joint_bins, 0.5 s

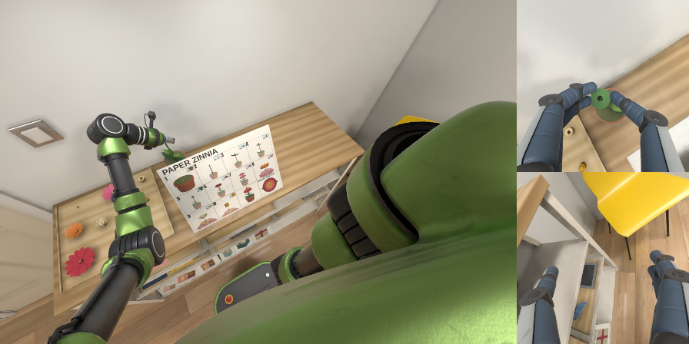R joints 97 -18 93 78 -70 33, 201 -598 800, 37 -68 -63, -92 -20 -33, 126, tips 0 -75 146, 12 74 147, -12 74 147. L joints -7 34 85 42 -100 58, 736 43 1068, 62 -22 -75, -57 -79 -23, 21, tips 0 18 146, 12 -17 147, -12 -22 147. Torso joints 668. Base. Camera 93 -34 1659, 46 -25 -85, -48 -88 0

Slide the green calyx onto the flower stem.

128 128 128 128 128 128 255 128 128 128 128 128 128 128 128 128 128 120 116 126 143 114 12 128 128 128 128 128 128 128 128 128 128 128 128 128
